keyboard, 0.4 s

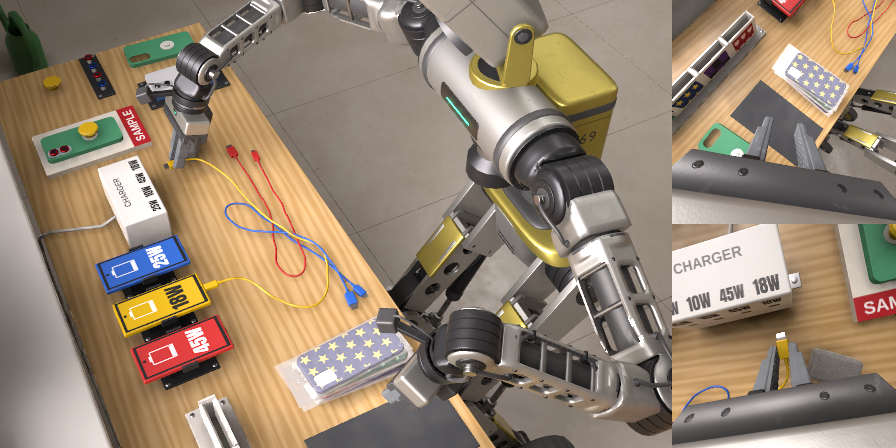R -338 1166 1280, -31 94 -15, -44 0 90, 15. L 56 1041 682, -37 88 29, 61 0 79, 32. Base. Camera 1965, -2 73 69, 100 3 0

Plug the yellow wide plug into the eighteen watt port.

R> a25 f1 s12 l1 x14
